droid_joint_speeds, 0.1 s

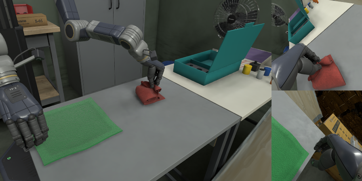R joints -3 37 -6 66 2 -66 3, 643 -126 913, -1 0 -100, 99 12 -1, 30, tips 15 24 124, 21 69 125, 4 69 125, -12 70 122, -28 72 109. L joints 1 45 10 47 -42 -80 75, 613 361 879, 0 -1 -100, -18 -98 1, 1, tips 15 -37 125, 22 -53 126, 3 -52 126, -13 -47 122, -28 -49 109. Torso joints 669. Base. Camera 1084 -205 1262, -62 61 -49, 68 73 3

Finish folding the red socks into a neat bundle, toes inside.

[0.00, 0.00, 0.00, 0.00, 0.00, 0.00, 0.00, 0.69, 0.000, 0.000, 0.000, 0.000, 0.000, 0.000, 0.000, 0.000, 0.000, 0.000, 0.000, 0.000, 0.000, 0.000, 0.000, 0.07, 0.09, 0.00, -0.29, -0.04, 0.11, 0.14, 1.00, 0.000, 0.000, 0.000, 0.000, 0.000, 0.000, 0.000, 0.000, 0.000, 0.000, 0.000, 0.000, 0.000, 0.000, 0.000, 0.000, 0.000, 0.000, 0.00]
